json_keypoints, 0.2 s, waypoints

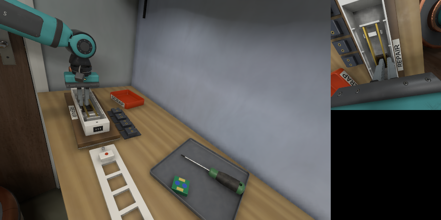R 548 190 76, 0 0 -100, -98 -20 0, 9. Camera 584 -435 389, 43 78 -45, 90 -39 19
{"arm": {"points": [547.6, 190.1, 196.2, 562.0, 192.8, 76.2, 533.3, 186.9, 76.2]}}

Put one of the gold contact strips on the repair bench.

{"arm": {"points": [547.5, 190.3, 185.6, 562.2, 193.2, 65.7, 533.1, 187.2, 65.6]}}
